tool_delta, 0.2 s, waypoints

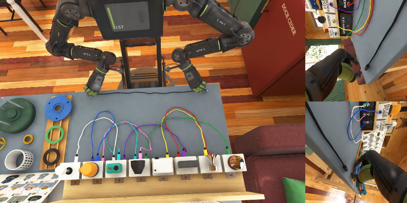R -390 940 441, -73 68 -7, 2 -7 -100, 12, tips 15 28 124, 15 66 125, 7 43 74, -10 40 66, -22 39 60. L 225 937 451, 73 68 -3, -2 7 100, 12, tips 15 -27 124, 16 -66 125, 6 -43 74, -10 -40 66, -21 -40 59. Base. Camera 988, -4 93 37, 100 4 0

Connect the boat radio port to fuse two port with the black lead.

R500500500500500500500t500500500i500501500m499500500r500500500l500500500 L499500500500500500501t500500500i500500500m500500499r500500500l500500499 B500500500
